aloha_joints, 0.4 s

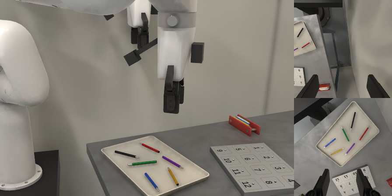R joints 41 25 15 79 -6 77 -96, 428 138 180, 0 0 -100, 47 88 0, 54. L joints -48 -19 23 118 8 80 153, 424 465 250, 0 0 -100, 0 100 0, 89. Camera 220 -472 395, 22 92 -32, 97 -24 1
[-0.839, -0.339, 0.404, 2.056, 0.132, 1.400, 2.663, 1.00, 0.707, 0.436, 0.261, 1.381, -0.112, 1.341, -1.678, 0.61]

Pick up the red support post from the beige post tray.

[-0.839, -0.339, 0.404, 2.055, 0.133, 1.401, 2.663, 1.00, 0.849, 0.671, 0.230, 1.156, -0.143, 1.331, -1.322, 0.25]
